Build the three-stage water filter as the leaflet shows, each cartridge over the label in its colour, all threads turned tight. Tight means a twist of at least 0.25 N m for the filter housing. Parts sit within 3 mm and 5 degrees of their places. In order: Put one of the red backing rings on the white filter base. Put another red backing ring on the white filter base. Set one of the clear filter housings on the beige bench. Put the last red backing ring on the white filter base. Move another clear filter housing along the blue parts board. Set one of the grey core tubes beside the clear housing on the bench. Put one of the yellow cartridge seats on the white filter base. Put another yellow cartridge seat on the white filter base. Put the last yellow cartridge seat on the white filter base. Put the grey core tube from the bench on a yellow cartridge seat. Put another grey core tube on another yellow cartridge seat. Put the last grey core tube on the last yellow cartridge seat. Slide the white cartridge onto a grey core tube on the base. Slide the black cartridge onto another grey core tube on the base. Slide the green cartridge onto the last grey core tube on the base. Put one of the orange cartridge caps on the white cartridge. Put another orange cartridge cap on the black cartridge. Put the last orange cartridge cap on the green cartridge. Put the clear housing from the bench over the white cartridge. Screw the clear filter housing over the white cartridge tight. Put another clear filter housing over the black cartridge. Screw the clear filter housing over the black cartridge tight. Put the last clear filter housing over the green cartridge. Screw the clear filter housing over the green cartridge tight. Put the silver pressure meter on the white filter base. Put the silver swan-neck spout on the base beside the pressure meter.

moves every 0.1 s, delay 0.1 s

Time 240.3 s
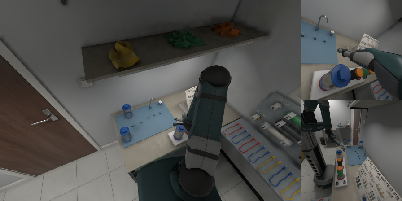C549 R565707367500600500529499596039t573588583i526637604m504647609e559567333 E490549

Rt489510495i499501499m500504496
Rt496494506i494480515m500480514
Rt493479512i490448525m499432520
Rt481466511i493423520m501400489
Rt469457501i497432507m502416460
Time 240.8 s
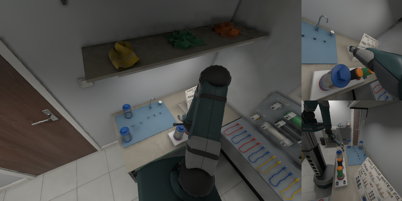C549 R565707367500600500529499596000t553583588i517592628m503587624e558567333 E490549

Rt470463493m503456455
Rt480475492
Rt491490496i500493498m501497492
Rt495496497i500497499m500500494
R502499505508500498500t497498498i500497499
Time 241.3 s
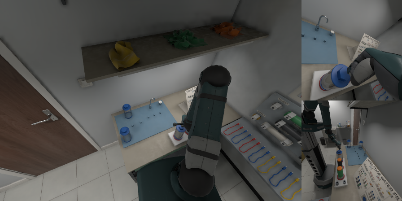C549 R565707367500600500529499596000t524546582i517550625m506543578e558567333 E490549

R505498513522500494500
R506501515524500493500
R504507512514500496500
R502514507
R501518503
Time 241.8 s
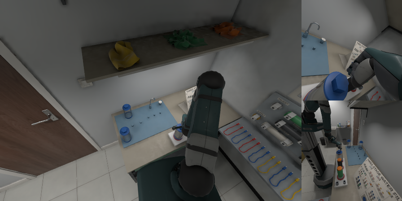C549 R567710374508596526528473592000t521544581i517547624m506544575e561579340 E490549

R500519500
R500517499
R505513494500502500500
R513507488500504500500
R515504479500505500500
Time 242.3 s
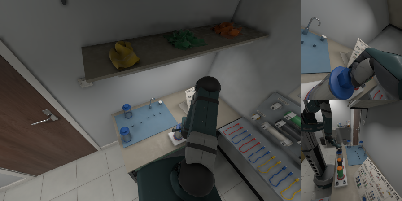C549 R570716372509596526531472591000t522545580i517548624m506544575e564586343 E490549

R511504469500505500500t499499501
R498504465
R482504469500498500500
R470504484500493500500
R464504501499490500500i501497499
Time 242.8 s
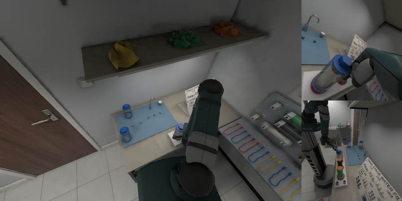C549 R566717359509596527531472591000t521544581i517548625m506544575e564591344 E490549

R470504518499490500500i500498500
R482504531499493500500i500499500
R499504534
R516504531499502500500i500501500
R527504518499506500500i500501500
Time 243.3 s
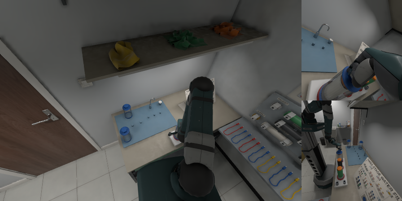C549 R561717372507596527524472593000t521544581i518544623m506544575e558588345 E490549

R534505500500509500500i500502501
R531505484500509500500
R519505469500507500500i499500500
R500505466i499501500
R482504468500498500500t499499501i500499500
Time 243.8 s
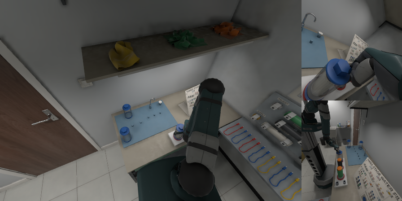C549 R572717363510596526535472589000t521544580i517550625m506544575e567589342 E490549

R470504481499494500500
R464504498499490500500
R469504517499490500500i500499500
R481504531499492500500
R498504535
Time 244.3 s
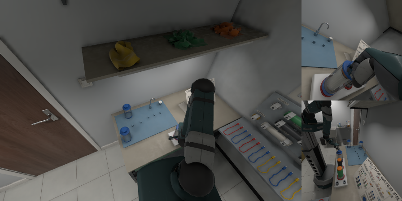C549 R559718365507596527523472593000t521544581i517547624m506544575e558590346 E490549

R514504531500502500500
R526504519500506500500
R533504503499508500500i500502501
R532505487500509500500t499500500i499503501
R521504471500508500500t498499500
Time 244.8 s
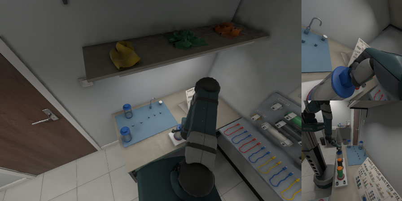C549 R571718370509596526532472591000t522545580i517548625m506544575e565588343 E490549

R502504465500504500500t498499501
R484504468500499500500
R471504479500494500500t500500501i500497499
R463504496499490499500t501500500
R467504515499489499500i500497499
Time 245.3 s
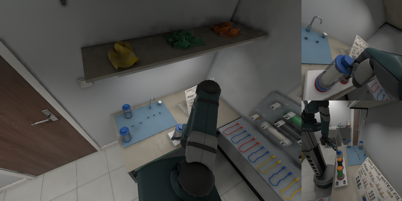C549 R563718359508596527529472592000t521544581i517548625m506544575e562592346 E490549

R479504529499492500500
R496503534
R513504531500501500500
R522504521500505500500
R525504508499506500500
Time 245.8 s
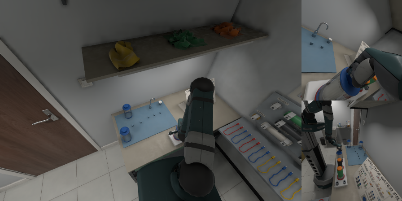C549 R563718372508596527525472593000t523544580i518545624m506544575e560589345 E490549

R522504501500505500500i499503501
Rt498499501
hold
R499504500500500500500i500501500
Rt498498501
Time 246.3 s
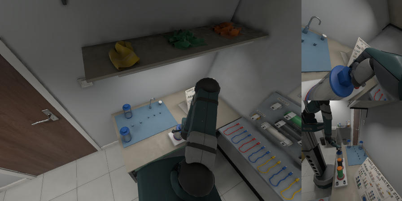C549 R569719372509596526530472591000t522545580i517548625m506544575e564589344 E490549

hold
R505504498500501500500i499502501
R513504495500503500500i499503501
R516505487500505500500
R513505476501505500500t498498501i500502500
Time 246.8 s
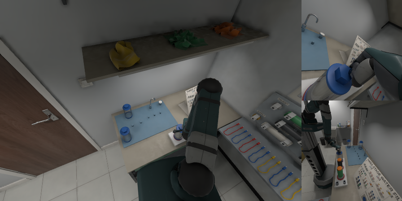C549 R573719370509596526534473590000t521545580i517549625m506544575e567589343 E490549

R502505469t498497502
R489503469t500499501i500498499
R477503474499497500500t501501500i500498499
R469503484499493500500i500498499
R467503497499491500500
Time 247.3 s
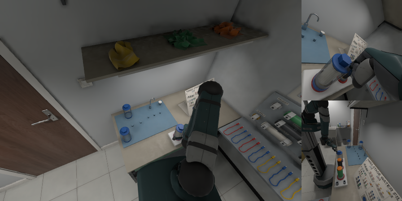C549 R566719357510596527532471590000t520544581i517550625m506544575e566593345 E490549

R469503510499490500500i500499500
R475504521499491501500
R483504530499494501500i500500499
R496504533
R510505532499501500500i500502500
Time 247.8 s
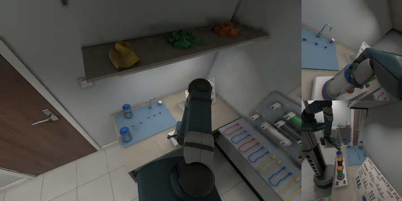C549 R557719368506596527521472594000t521544581i519539620m506544575e556591347 E490549

R519504526500503500500
R523503515500505500500i498510506
R519498507i497512506
R512490506
R503478502500500500500i499504501
